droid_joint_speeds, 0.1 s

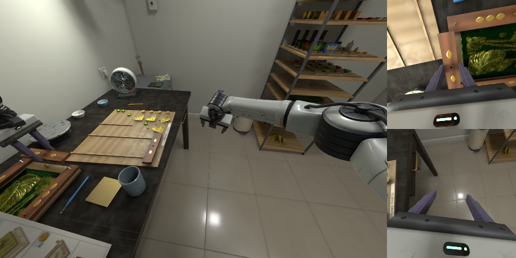R joints 91 4 -108 58 -108 59 79, 689 -21 86, 52 0 -85, -22 -97 -14, 96. L joints 86 72 -92 42 93 -85 60, 415 697 84, 0 1 -100, -100 1 0, 44. Torso joints 302. Base. Camera 154 12 530, 75 10 -65, 14 -99 0

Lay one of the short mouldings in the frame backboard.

[0.01, 0.01, 0.00, 0.03, -0.01, 0.01, 0.02, 0.25, -0.11, 0.40, 0.02, 0.54, 0.01, 0.11, 0.13, 0.74, -0.001, 0.000, 0.000, 0.00]
